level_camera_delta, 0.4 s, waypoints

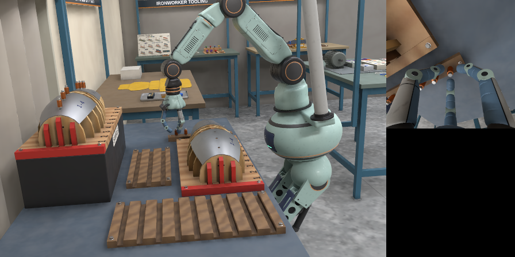R -96 466 1611, 1 100 0, -56 0 83, 29, tips 0 -22 146, 20 11 147, -19 11 147. Base. Camera 517, -1 28 96, 100 5 0

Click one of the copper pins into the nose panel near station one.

R500511500500500500483t500509500i491496500m509496500 B500500500
